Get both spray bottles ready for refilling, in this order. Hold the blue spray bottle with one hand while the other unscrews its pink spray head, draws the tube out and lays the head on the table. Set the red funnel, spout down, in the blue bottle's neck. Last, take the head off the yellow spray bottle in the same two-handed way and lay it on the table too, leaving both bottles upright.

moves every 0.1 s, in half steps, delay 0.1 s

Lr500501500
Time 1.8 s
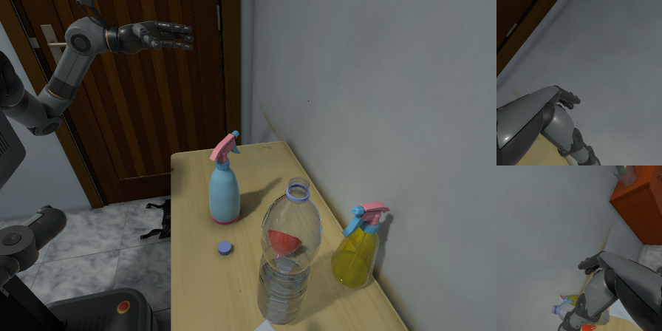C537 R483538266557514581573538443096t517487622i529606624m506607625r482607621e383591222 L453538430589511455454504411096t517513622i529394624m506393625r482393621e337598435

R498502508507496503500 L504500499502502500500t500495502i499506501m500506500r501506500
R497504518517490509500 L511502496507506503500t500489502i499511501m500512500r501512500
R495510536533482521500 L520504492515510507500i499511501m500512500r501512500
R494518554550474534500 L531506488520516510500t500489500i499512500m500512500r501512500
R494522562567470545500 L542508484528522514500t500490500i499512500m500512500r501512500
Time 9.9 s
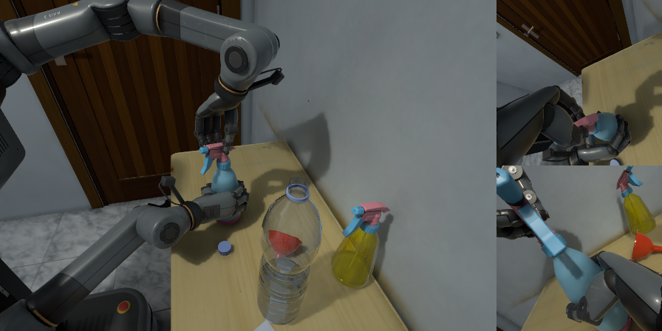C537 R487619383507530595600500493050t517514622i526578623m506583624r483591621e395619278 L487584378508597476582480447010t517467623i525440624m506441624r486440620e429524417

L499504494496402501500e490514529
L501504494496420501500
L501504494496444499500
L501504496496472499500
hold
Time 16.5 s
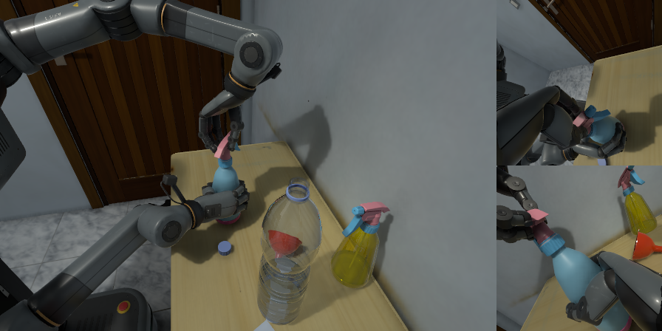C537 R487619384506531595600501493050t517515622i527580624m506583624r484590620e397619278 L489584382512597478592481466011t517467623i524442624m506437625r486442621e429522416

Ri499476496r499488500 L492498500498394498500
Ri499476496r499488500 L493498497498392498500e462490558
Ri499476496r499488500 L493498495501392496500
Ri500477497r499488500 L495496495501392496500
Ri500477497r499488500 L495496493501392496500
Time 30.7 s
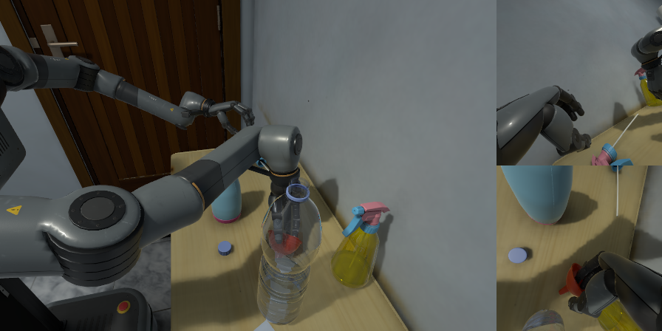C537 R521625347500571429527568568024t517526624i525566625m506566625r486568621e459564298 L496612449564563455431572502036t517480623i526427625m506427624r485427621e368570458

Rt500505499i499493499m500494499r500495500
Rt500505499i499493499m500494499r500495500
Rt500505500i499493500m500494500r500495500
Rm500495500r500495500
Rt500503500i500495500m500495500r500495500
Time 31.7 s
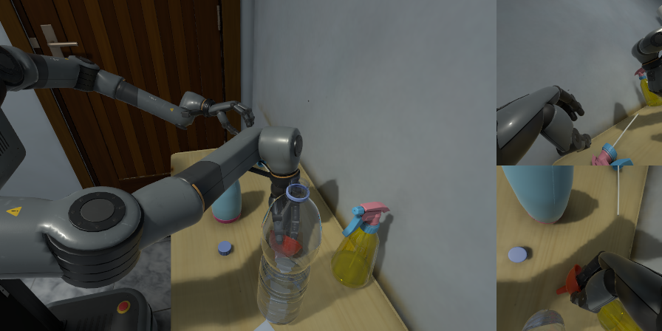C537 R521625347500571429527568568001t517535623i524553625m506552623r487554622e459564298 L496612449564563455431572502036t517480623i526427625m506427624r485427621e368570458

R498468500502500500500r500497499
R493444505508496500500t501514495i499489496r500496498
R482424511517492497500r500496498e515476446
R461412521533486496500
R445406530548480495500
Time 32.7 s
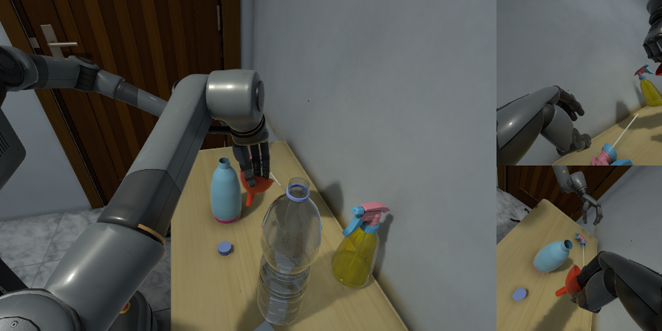C537 R500587362519598493504507600000t517536623i524553625m506550623r487554622e457567262 L496611449564563455431572502036t517480623i526427625m506427624r485427621e368570458

R438428537560474495500
R456448526545482497500
R472466519529488497500
R486484510514494501500
R495496503506498501500
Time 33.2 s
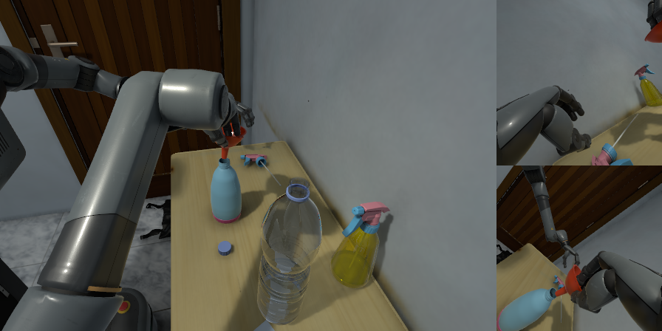C537 R488572371522591535486467593000t517536623i524553625m506550623r487554622e452574257 L496611449564563455431572502036t517480623i526427625m506427624r485427621e368570458

hold
hold
R496508497505500493500
R493518497511500484500
R491528494514500482500
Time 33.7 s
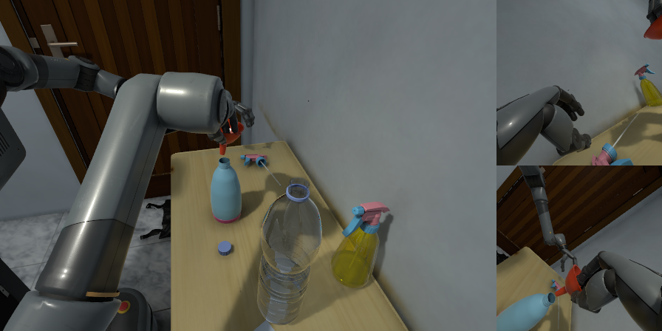C537 R487573371524589539485464592000t517536623i524553625m506550623r487554622e449578255 L496612449564563455431572502036t517480623i526427625m506427624r485427621e368570458

R491534494513500484500
R494540497508500489500
R498542500
R500536502
R500526500
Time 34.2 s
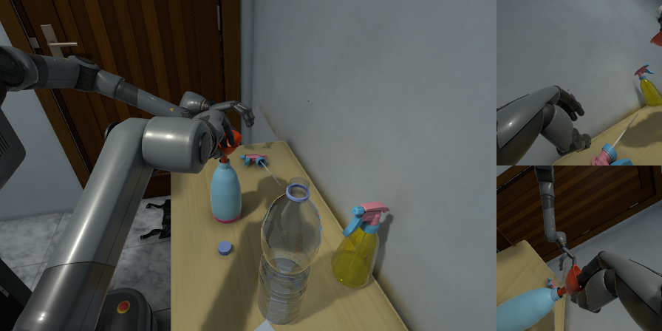C537 R486582370533583546481459589000t517536623i524553625m506550623r487554622e443585251 L496612449564563455431572502036t517480623i526427625m506427624r485427621e368570458

hold
R498504498
hold
R500500500
Rt502511496i499493497r500497499
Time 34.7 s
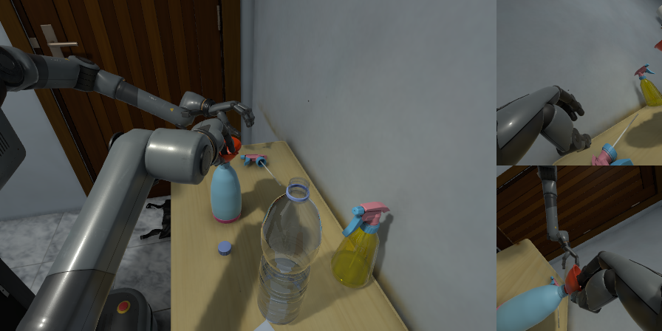C537 R486585370533583546481459589000t517536623i524553625m506550623r487554622e442585251 L496612449564563455431572502036t517480623i526427625m506427624r485427621e368570458

R500500500t500504499i500498499r500499500
R500502500t500499500i500501500m500501500r500501500
Rt500499500i500501500m500502500r500502500
R500502500t500498500i500502500m500503500r500502500
R500502500t500498500i500502500m500503500r500503500
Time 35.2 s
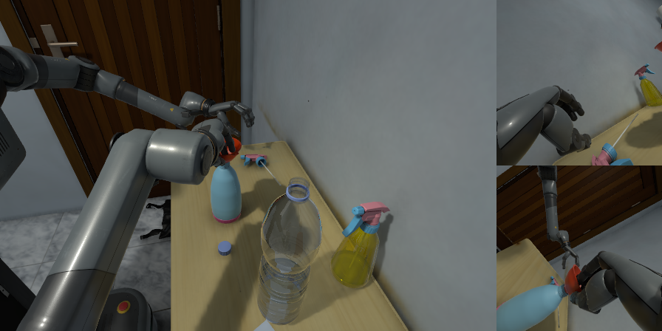C537 R486585370533583546481459589003t517534623i524555625m506552623r487555622e442585251 L496612449564563455431572502036t517480623i526427625m506427624r485427621e368570458

Rt500494500i501507500m500508501r499507500
R499500496t500489500i501513500m500514501r499513499
R497496493t500485500i502517499m500519501r498517499
R494488491t500482500i502518500m500520501r498518499
R492478486t500482500i502518500m500520501r499515500
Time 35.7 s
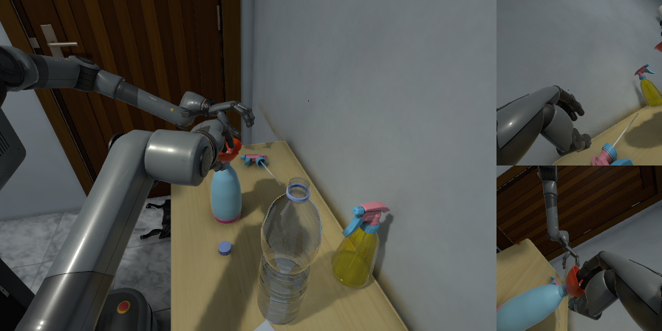C537 R485585369533583546481459589032t517521623i526570625m506569624r485570621e442585250 L496612449564563455431572502036t517480623i526427625m506427624r485427621e368570458

R491462484t500481500i502518500m500519500r498518500
R491450484502500500500t500481500i502518500m500518500r498518500
R498440487506502499500t500481499i502518500m500518500r498519500
R511440494514506501500t500486498i502516499m500517500r498517500
R536448503532512502500i501510498
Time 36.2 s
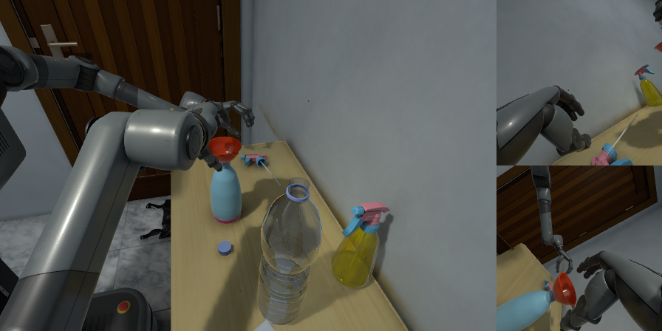C537 R485571365534580549483454587095t517490623i529602625m506601625r483601621e443582248 L496612449564563455431572502036t517480623i526427625m506427624r485427621e368570458

R561460510549518501500
R579472513563524502500r500502500
R588482511571528499500
R589486505573530500500
R586488498575534502500
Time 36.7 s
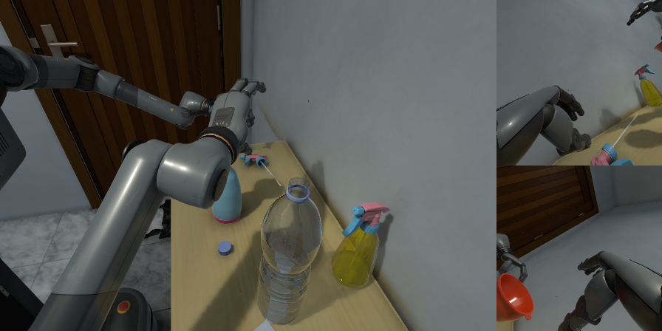C537 R505561369546544577499413550096t517487622i529603624m506607625r482607621e434598257 L496612449564563455431572502036t517480623i526427625m506427624r485427621e368570458

R582488489575536504500
R577490482572534508500
R576492476573532514500e482524572
R575498472574530518500
R572504467573528520500e508500567
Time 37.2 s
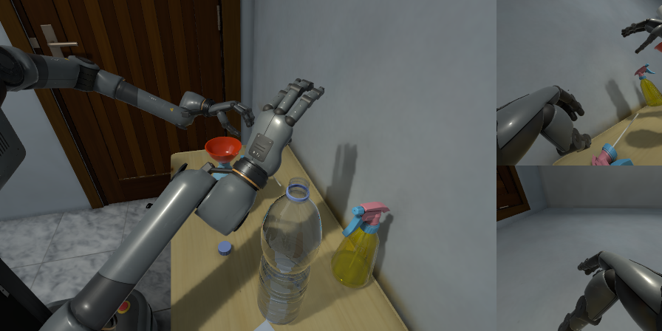C537 R527557363568497574515403482096t517487622i529603624m506607625r482607621e428608276 L496611449564563456431572502036t517480623i526427625m506427624r485427621e368570458

R570510465573528520500e527484552
R573520461572532520500e544468545
R571532457568536519500e554456549
R565542458562540518500e552450557
R555544460552540514500e542452567
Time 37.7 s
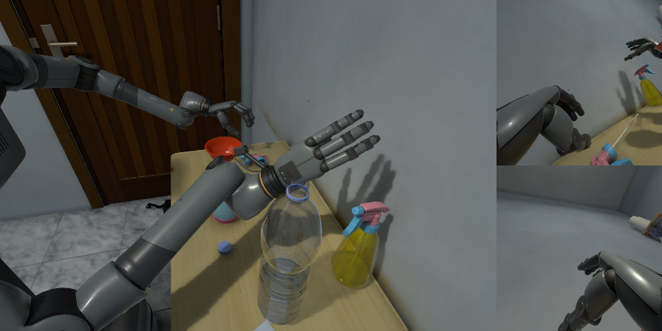C537 R546562351587471539514437424096t517487622i529604624m506607625r482607621e438599289 L496612449564563456431572502036t517480623i526427625m506427624r485427621e368570458

R536534470539532511500e524462564
R522524480525522509500
R510512490511512506500
hold
hold
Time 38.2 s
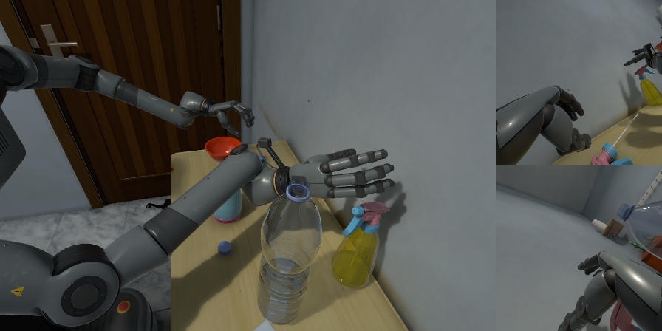C537 R552567346594471518503454411096t517487622i529604624m506607625r482607621e442593300 L496612449564563455431572502036t517480623i526427625m506427624r485427621e368570458

hold
hold
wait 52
R506504489507506503500
R513510476515512509500
R520518461524520515500
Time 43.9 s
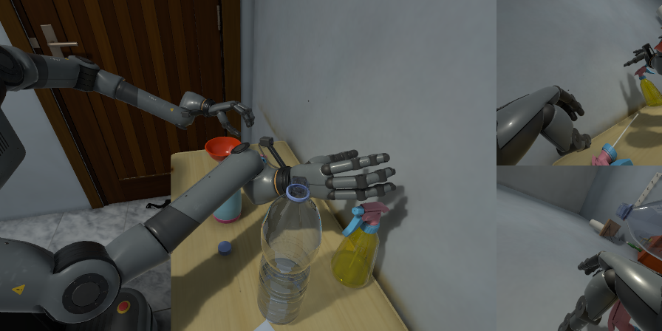C537 R554568343596473512500459409096t517487622i529604624m506607625r482607621e442592302 L496612449564563455431572502036t517480623i526427625m506427624r485427621e368570458

R524526452532528523500
R516538458539532528500
R506552471541530530500e521452537
R497564483537524530500e523454521
R494568487535518527500e519464518
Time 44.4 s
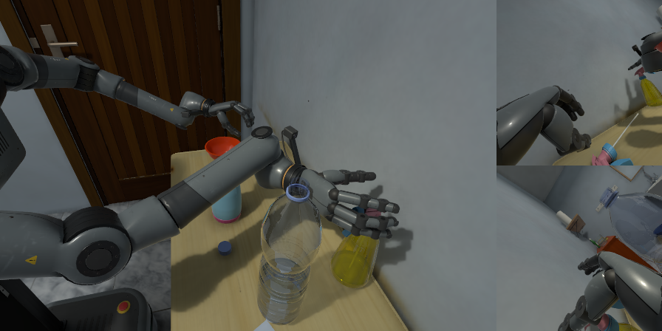C537 R557579333599495484484487402096t517487622i529604624m506607625r482607621e445584310 L496612449564563455431572502036t517480623i526427625m506427624r485427621e368570458

R493572495532512524500e508474512
R492570498529506520500e505488507
R496570501526500515500e498502500
R502570502524494511500e498510491
R512568502515484507500e498518479
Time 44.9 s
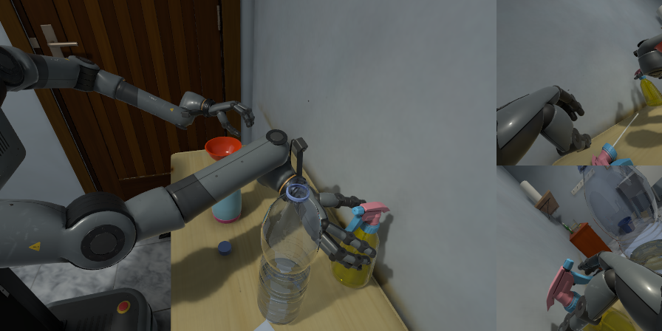C537 R556600332596518480478510403096t517487622i529604624m506607625r482607621e447579312 L496612449564563455431572502036t517480623i526427625m506427624r485427621e368570458

R522562500504476503500e497524473
R528556501494468501500e494530468
R531552506485460501500
R531548508484458501500
R527544509485462501500
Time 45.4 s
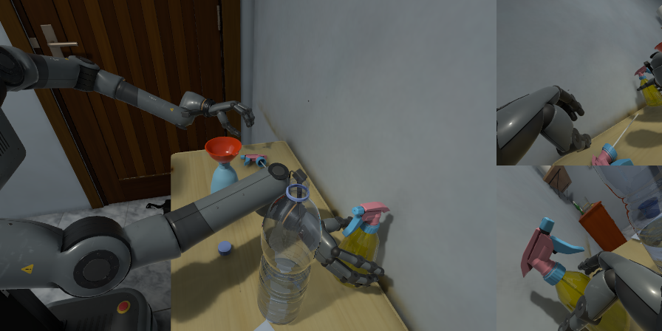C537 R563617334597521509508506401096t517487622i529604624m506607625r482607621e446586304 L496612449564563455431572502036t517480623i526427625m506427624r485427621e368570458

R519532506488470500500
R512522502492478500500
R506510501496488499500
hold
hold
